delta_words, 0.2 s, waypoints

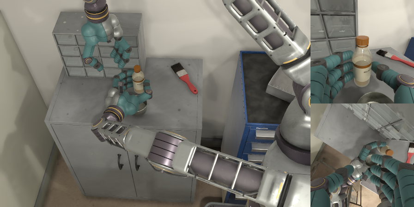R -242 1023 1024, 0 100 1, 86 -1 50, 50, tips 0 -40 232, 37 38 234, 0 38 234, -37 38 234. L -140 1238 1099, 36 21 91, 93 -1 -36, 51, tips 0 40 232, 37 -37 234, 0 -39 234, -37 -39 234. Camera 1317, -4 79 61, 100 5 0

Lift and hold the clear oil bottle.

R left 1 down 6 near 2 cw 1 close 1t500500500i500500500m500500500r500500500 L left 15 up 19 near 2 ccw 1 close 15t500485496i500507498m500508498r500508498
